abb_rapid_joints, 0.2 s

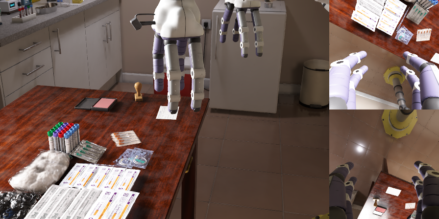R joints 124 -2 -87 78 -59 97 129, 549 158 233, 0 0 -100, -69 72 0, 202, tips 29 -117 235, 29 116 235, -29 116 235, -29 -116 235. L joints 15 128 -9 88 -53 97 -53, 457 849 273, 0 0 -100, 69 -72 0, 128, tips 29 79 242, 29 -75 242, -29 -75 242, -29 74 242. Torso joints 363. Camera -50 1769 660, 47 -79 -39, -86 -51 0
T_ROB_R: MoveAbsJ [124.4,-2.2,-87.2,78.0,-58.9,97.5,129.2], vmax, fine, tool0;
T_ROB_R: g_MoveTo 201.7;
T_ROB_R: Set_thumb [29.5,-116.6,234.7];
T_ROB_R: Set_index [29.5,116.3,234.7];
T_ROB_R: Set_middle [-29.5,116.3,234.7];
T_ROB_R: Set_ring [-29.5,-116.3,234.7];
T_ROB_L: MoveAbsJ [14.9,127.9,-8.6,87.6,-53.1,97.1,-53.4], vmax, fine, tool0;
T_ROB_L: g_MoveTo 127.8;
T_ROB_L: Set_thumb [29.5,78.9,242.0];
T_ROB_L: Set_index [29.5,-74.5,242.0];
T_ROB_L: Set_middle [-29.5,-74.7,242.0];
T_ROB_L: Set_ring [-29.5,74.5,241.9];
Set_torso [363.5];

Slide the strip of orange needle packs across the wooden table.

T_ROB_L: g_MoveTo 117.7;
T_ROB_L: Set_thumb [29.5,71.9,241.0];
T_ROB_L: Set_index [29.5,-71.4,241.2];
T_ROB_L: Set_middle [-29.5,-70.7,241.0];
T_ROB_L: Set_ring [-29.5,70.5,240.9];
